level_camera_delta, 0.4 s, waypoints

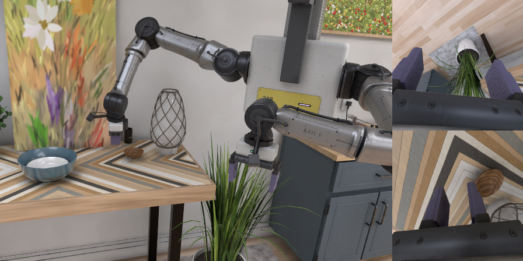R -296 482 1296, -7 96 29, -22 -30 93, 30. L 174 369 765, 0 100 0, -90 0 43, 94. Base. Camera 1367, 2 31 95, 100 -8 0

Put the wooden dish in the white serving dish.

R555533556505514501503 B500500500
